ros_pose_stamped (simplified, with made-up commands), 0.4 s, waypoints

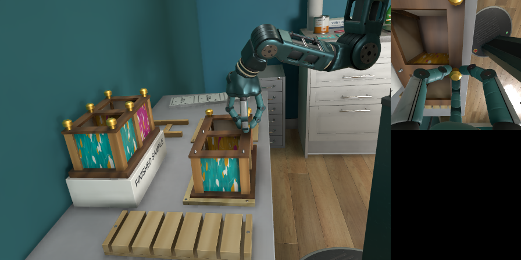R 177 327 155, -1 0 -100, -89 -46 1, 19, tips 0 -19 152, 15 8 151, -16 9 151. Base. Camera -560 735 525, 86 -30 -40, -37 -92 -11
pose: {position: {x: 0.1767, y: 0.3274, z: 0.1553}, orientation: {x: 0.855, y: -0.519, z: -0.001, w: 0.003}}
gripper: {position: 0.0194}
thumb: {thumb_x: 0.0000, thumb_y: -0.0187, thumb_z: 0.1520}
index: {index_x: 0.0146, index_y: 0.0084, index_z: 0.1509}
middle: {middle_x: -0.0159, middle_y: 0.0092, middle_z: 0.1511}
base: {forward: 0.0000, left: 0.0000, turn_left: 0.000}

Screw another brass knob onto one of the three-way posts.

pose: {position: {x: 0.1768, y: 0.3286, z: 0.1564}, orientation: {x: 0.758, y: -0.652, z: -0.001, w: 0.000}}
gripper: {position: 0.0226}
thumb: {thumb_x: 0.0000, thumb_y: -0.0210, thumb_z: 0.1518}
index: {index_x: 0.0157, index_y: 0.0085, index_z: 0.1509}
middle: {middle_x: -0.0171, middle_y: 0.0098, middle_z: 0.1513}
base: {forward: 0.0002, left: 0.0000, turn_left: 0.000}
